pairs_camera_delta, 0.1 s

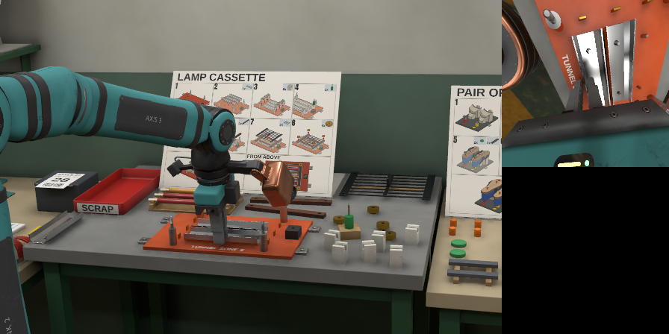R -59 132 1581, 9 90 42, 26 -43 87, 11. Camera 598, -4 -96 -28

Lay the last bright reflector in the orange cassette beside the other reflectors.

position x=-1 y=-10 z=-2 rotation rx=-0.1 ry=-1.0 rz=-0.2
